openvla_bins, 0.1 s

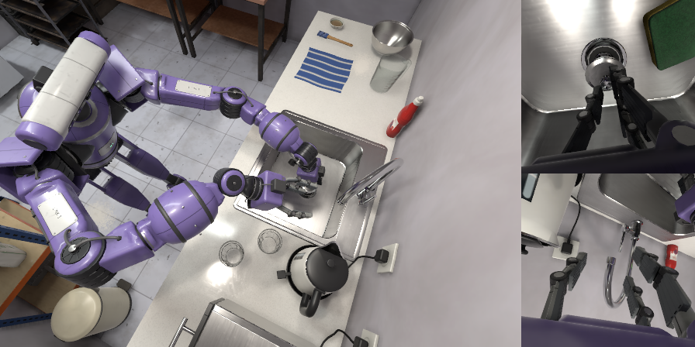R 133 83 726, 86 25 45, 5 -91 41, 70. L 236 47 1103, 28 48 83, 32 -86 39, 18. Camera 1844, 1 -41 -91

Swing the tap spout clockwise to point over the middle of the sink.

140 126 130 128 128 127 139 128 128 128 128 128 128 24
